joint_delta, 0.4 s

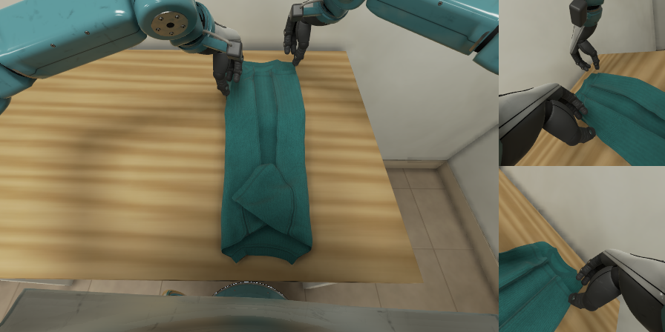R joints 99 22 -87 70 69 -57 40, 681 -77 932, -1 9 -100, 96 27 2, 28, tips 15 25 125, 21 69 126, 4 69 125. L joints 91 31 -74 108 55 -80 58, 551 62 950, -1 -5 -100, -96 29 0, 28, tips 15 -25 124, 21 -69 125, 4 -68 125. Torso joints 230. Base. Camera 168 3 1268, 51 2 -86, 5 -100 0

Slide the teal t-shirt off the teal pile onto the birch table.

R491488501479490486566501t500500500i500500500m500501500 L500447496341486545509501t500500500i500500500m500500500
